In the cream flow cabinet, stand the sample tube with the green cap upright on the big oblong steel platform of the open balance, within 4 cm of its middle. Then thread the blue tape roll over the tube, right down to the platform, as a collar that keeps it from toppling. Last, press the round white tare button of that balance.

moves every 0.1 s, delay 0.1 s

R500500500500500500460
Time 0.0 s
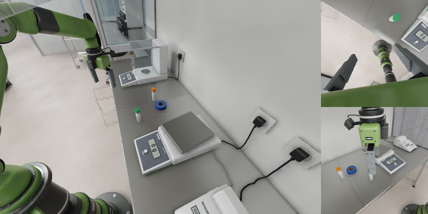C543 R429593392500600500591500459104

R502503500501500499460
R507509499502501499460
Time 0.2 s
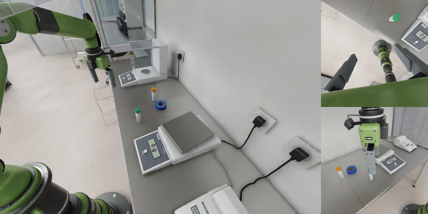C543 R429593392500600500591500459098

R516520499504502498462
R526532499506502497500
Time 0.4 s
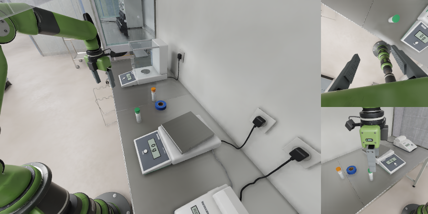C543 R433597392502600503591500458064

R534541499509503495500
R539546498511503494500
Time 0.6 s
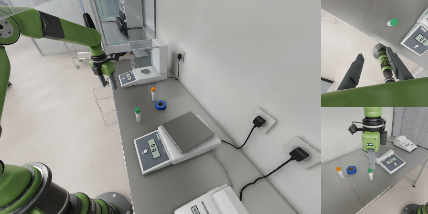C543 R439606392505599509590500456060

R541547498512504494500
R541548499513505493500
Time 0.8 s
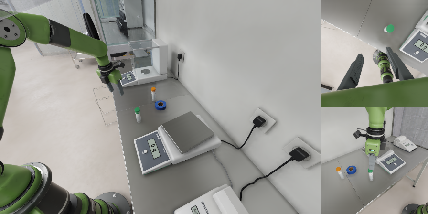C543 R445612391508599515589500455060

R540546500515506492500
R539544499515506491500
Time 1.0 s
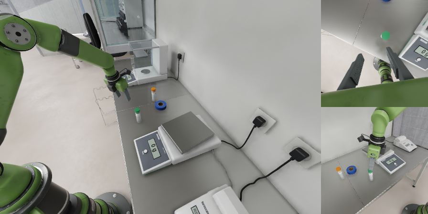C543 R453621392513596523587500451060

R533536499513505492500
R523525499510504494500
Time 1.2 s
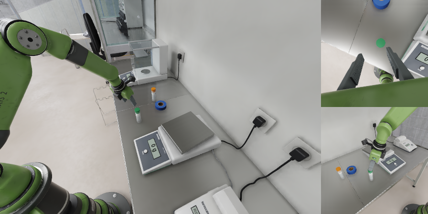C543 R461630391520592533585500448060

R513514500506503496500
hold
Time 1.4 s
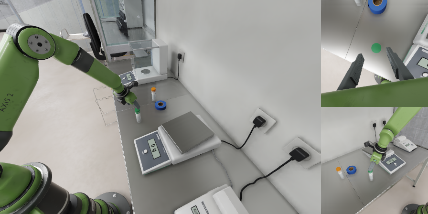C543 R463632391522591535585500447060

R502501500
hold
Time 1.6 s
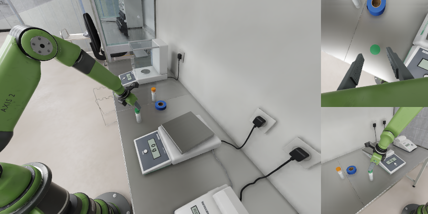C543 R463632391523591535584500446060

hold
R501507500
R502515502
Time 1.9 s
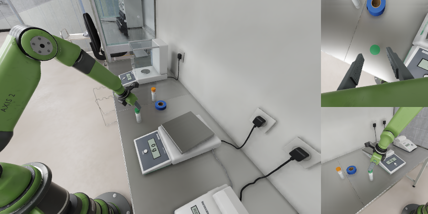C543 R463634392523591535584500446060

R504527506
R506533510
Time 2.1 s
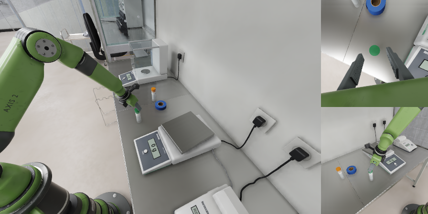C543 R464639393523591535584500446060

R506531509
R504522507
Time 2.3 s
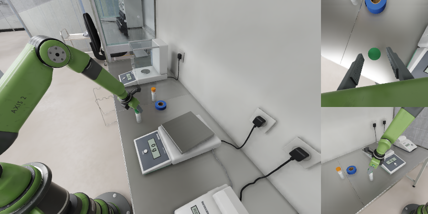C543 R465644394523591535584500446060

R502511503
hold
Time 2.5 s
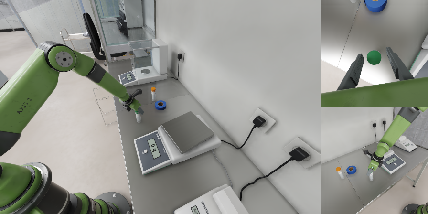C543 R466646395523591535584500446060

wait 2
R500500500500500500465
hold
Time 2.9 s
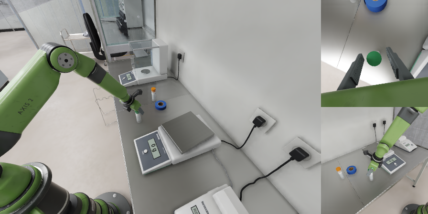C543 R466647395523591535584500446059

hold
hold
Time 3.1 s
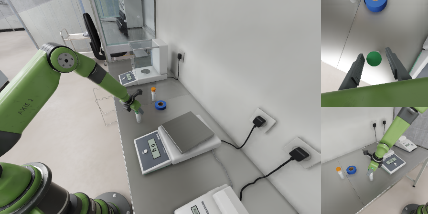C543 R466647395523591535584500446044

hold
hold
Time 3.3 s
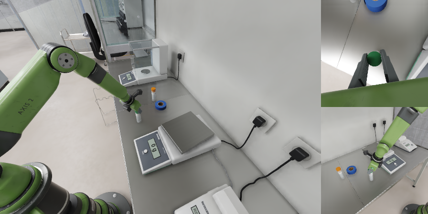C543 R466647395523591535584500446029

hold
R499499500500500500495
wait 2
R500500500
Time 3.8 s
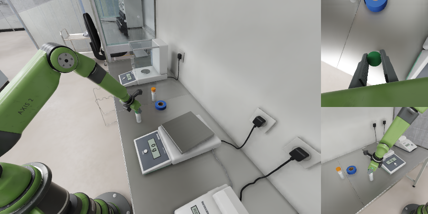C543 R466647395523591535584500446029

hold
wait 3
R502493499
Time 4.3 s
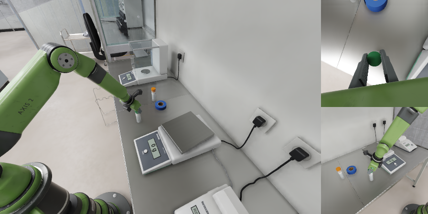C543 R466647395523591535584500446029

R505485498501501500500
R512472495501503500500
